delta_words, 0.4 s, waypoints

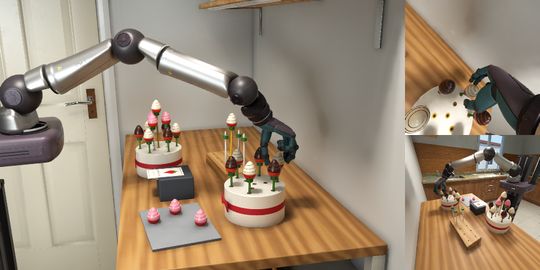R 201 388 1133, 0 100 -1, 93 0 37, 45, tips 15 17 124, 23 77 125, 6 77 125, -10 40 62, -22 39 57. Base. Camera 550, -1 26 96, 100 3 0

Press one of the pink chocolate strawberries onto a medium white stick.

R left 12 up 34 near 1 tipaway 0 open 1t500499500i500500500r500500503l501500500 B500499500
